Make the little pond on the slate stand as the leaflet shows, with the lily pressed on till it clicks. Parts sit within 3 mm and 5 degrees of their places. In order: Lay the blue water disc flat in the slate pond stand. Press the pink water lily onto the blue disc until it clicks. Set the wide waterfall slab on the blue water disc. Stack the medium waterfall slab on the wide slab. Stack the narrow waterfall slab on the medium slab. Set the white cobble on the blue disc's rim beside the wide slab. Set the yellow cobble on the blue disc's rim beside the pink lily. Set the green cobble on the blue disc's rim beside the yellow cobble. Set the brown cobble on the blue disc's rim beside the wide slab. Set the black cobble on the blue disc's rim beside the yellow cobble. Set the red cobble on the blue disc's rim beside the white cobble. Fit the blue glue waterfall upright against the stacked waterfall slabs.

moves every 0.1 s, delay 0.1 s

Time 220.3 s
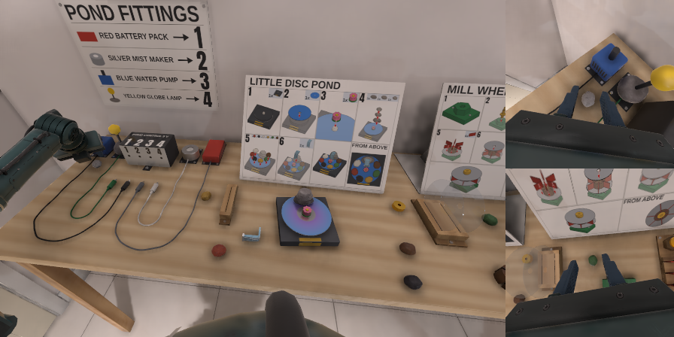C541 R653590330499588548600500503045e637546229 L376609388470578555588500548040e390571283

L501511500
hold
hold
L500500500500500500460
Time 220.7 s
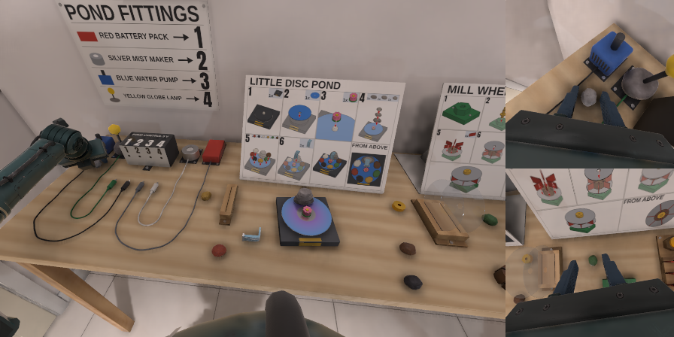C541 R653590330499588548600500503045e637546229 L376614389471578556589500546040e390573282

hold
hold
hold
hold
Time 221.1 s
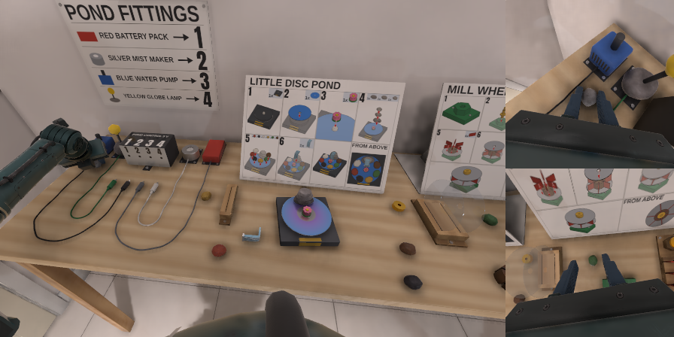C541 R653590330499588548600500503045e637546229 L376614389471578556589500546026e390573282

hold
L500488500
L502475500
L509463498500502500500
L518460495500504500500
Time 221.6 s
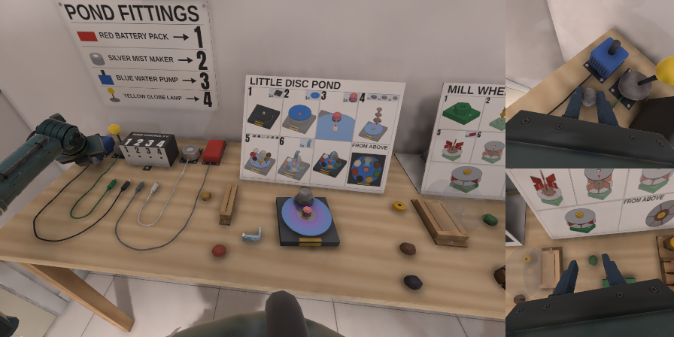C541 R653590330499588548600500503045e637546229 L376609389471578556589500546025e389571282

L531467491500507500500
L543478487499509500500
L549490485499510500500
L551497484500511500500
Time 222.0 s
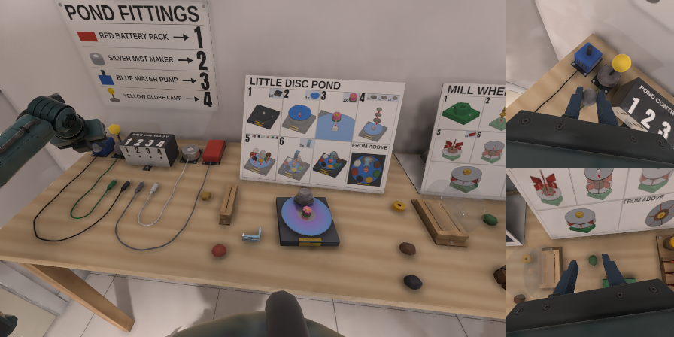C541 R653590330499588548600500503045e637546229 L389595384476578559593500537025e386567280

L553501484500511499500
L553502484499511499500
L553502484499511499500e505509501
L553501484500511500500e507511503
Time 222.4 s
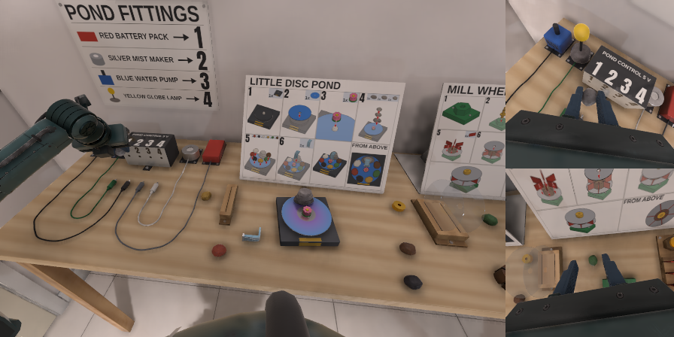C541 R653590330499588548600500503045e637546229 L411594377486578562598500522025e385569278

L553501484500511500500
L552501484499511500500
L552500483499511500500
L553500483500511499500
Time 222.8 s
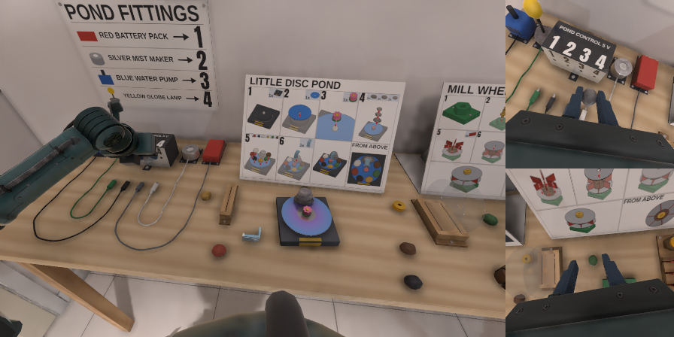C541 R653590330499588548600500503045e637546229 L434594369496578563600501505025e389573280

L553501483500511499500
L552501483500511500500
L552501483500511500500
L553500483499511500500e525512515
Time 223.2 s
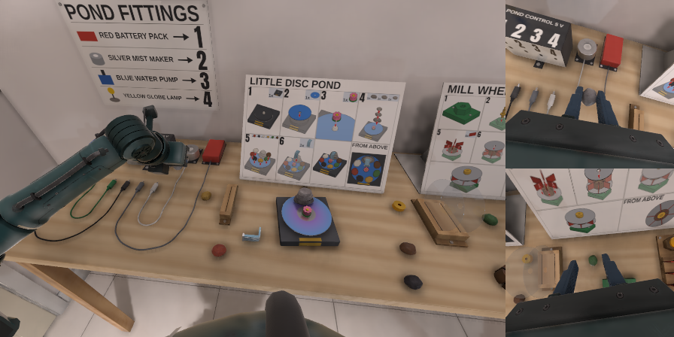C541 R653590330499588548600500503045e637546229 L457594361507578563599500489025e396577286

L553500483499511500500e528512516
L552501483500511500500e528511515
L552500483500511500500e529509515
L553500482500511499500e531507514
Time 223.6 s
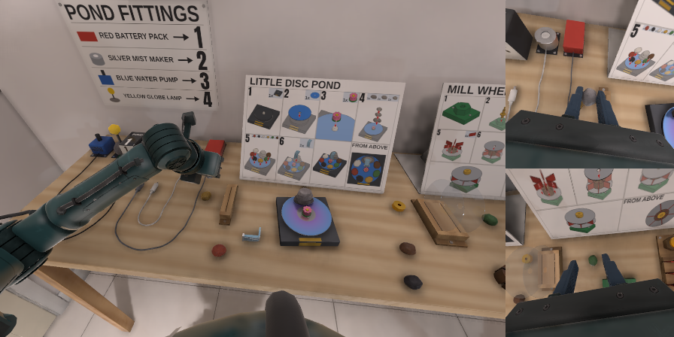C541 R653590330499588548600500503045e637546229 L480594354517578560596500473025e408582292

L552500482500511499500e532506513
L552501482500511500500e534505513
L552501482500511500500e535504512
L551500482500511500500e536502510
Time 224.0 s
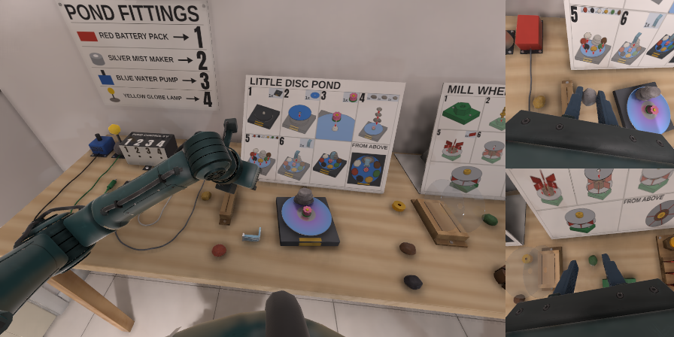C541 R653590330499588548600500503045e637546229 L503594345527578557590500457025e422585299

L550501482500511500500e535502508
L544504484500510499500e531501505
L530511489500507499500e519504500
L514516495
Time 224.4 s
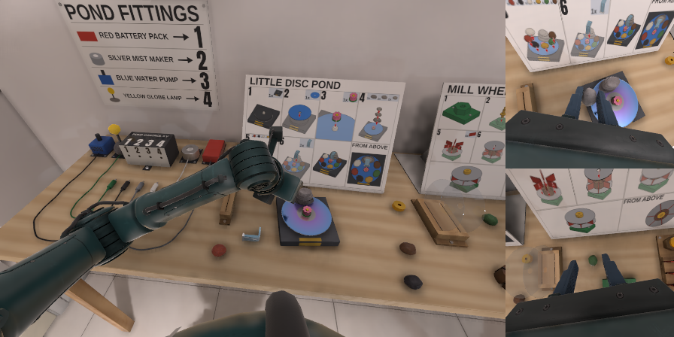C541 R653590330499588548600500503045e637546229 L524595338536578552582500443025e437585302

L504512498500501500500
L501504499
hold
hold
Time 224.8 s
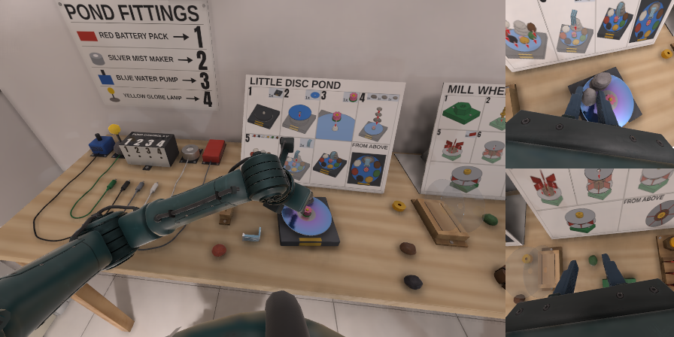C541 R653590330499588548600500503045e637546229 L528599336537578551581500441025e439587301

hold
L500505501
L500511501
L500512500
L500509500
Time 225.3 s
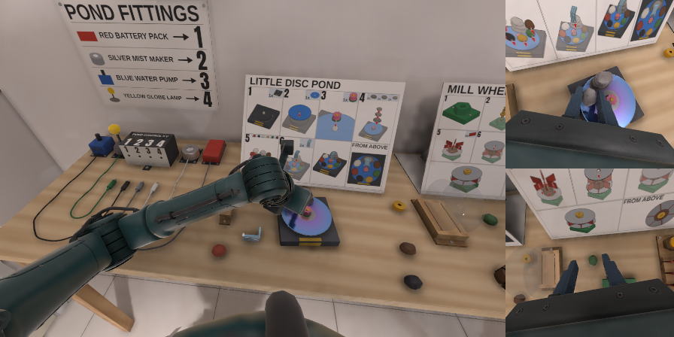C541 R653590330499588548600500503045e637546229 L528601336537578551581500441025e438588300

L500505500
L500501500500500500510
L500500500500500500508
hold
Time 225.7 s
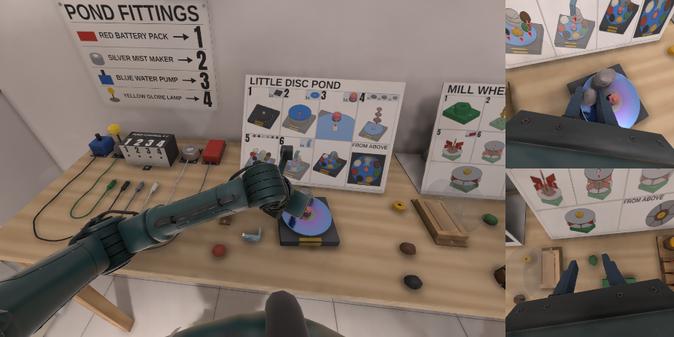C541 R653590330499588548600500503045e637546229 L528604336537578551581500441028e438589300

hold
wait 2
L500488500
L497477501
L480480505498500501500
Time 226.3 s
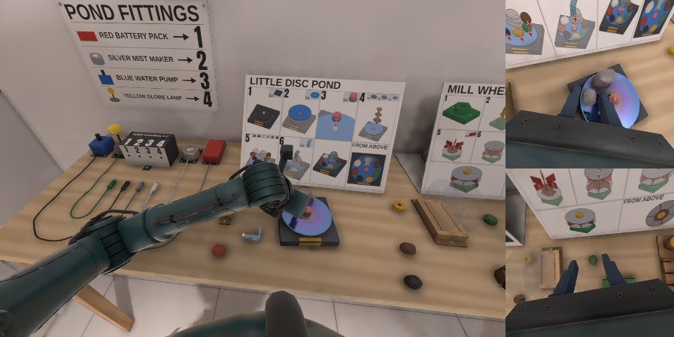C541 R653590330499588548600500503045e637546229 L528602336537578551581500441033e438588300

L462490511496499502506e472494499
L451496514496499502500e463495494
L448499513496500503500e460494492
L448499514496500503500e460492490
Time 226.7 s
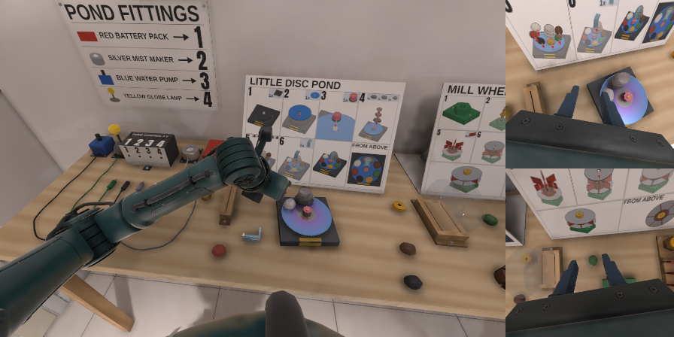C541 R653590330499587548600500503045e637546229 L514596340535580548581500441039e428585301

L448499514496499502500
L447499514496499502500
L448500514496499503500
L450503514496499503500
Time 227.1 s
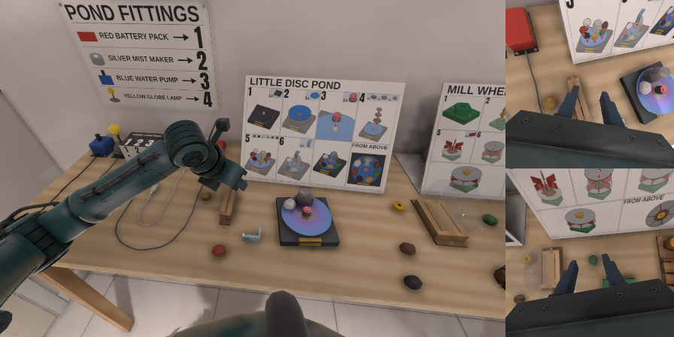C541 R653590330499587548600500503045e637546229 L491596347532584543581499442039e410581295

L456507512497500503500
L470513508498500502500
L487518503
L496513501
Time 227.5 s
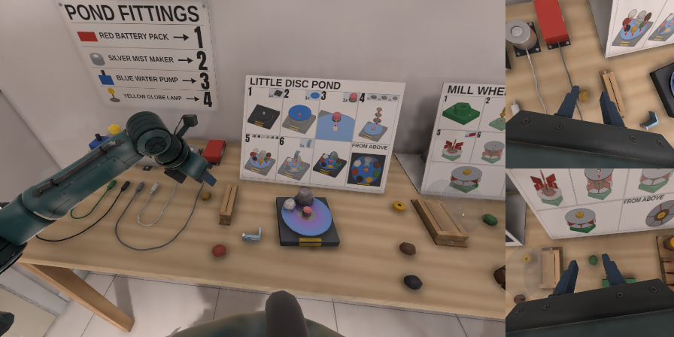C541 R653590330499587548600500503045e638546229 L473599352528588539582500442039e399576290

hold
hold
hold
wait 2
L500511500500496500500e503508497
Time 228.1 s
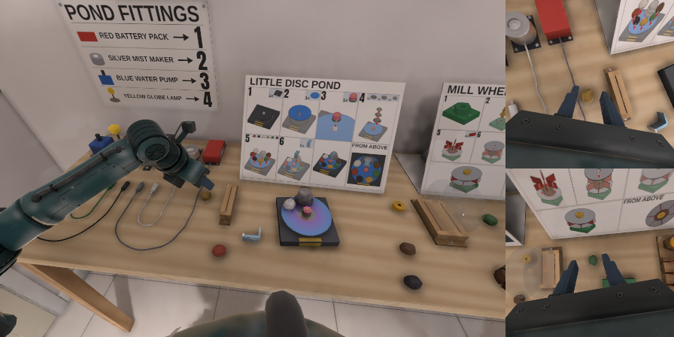C541 R653590330499588548600500503045e637546229 L472603352528588539582500442039e398577288

L500522499500493500500
L500524499500494500500
L500520499500496500500
L501512499
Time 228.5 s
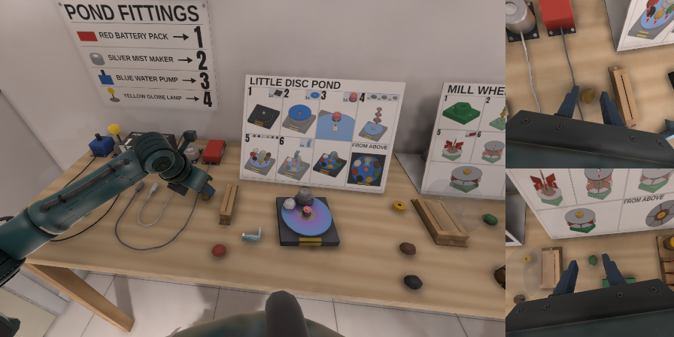C541 R653590330499588548600500503045e637546229 L472610352525588541586500448039e399581286

L500504500
hold
L500500500500500500460
hold
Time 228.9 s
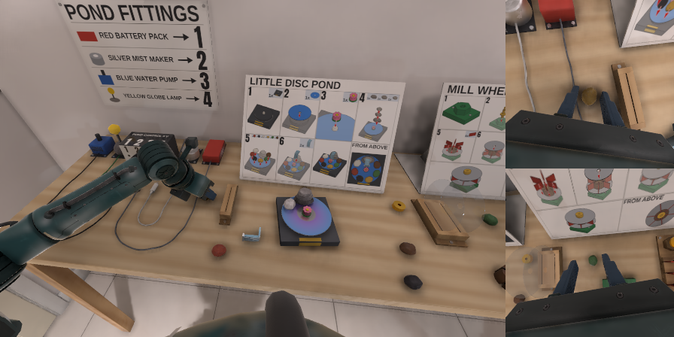C541 R653590330499587548600500503045e637546229 L472613352524588541586500450039e399582285

hold
hold
hold
hold
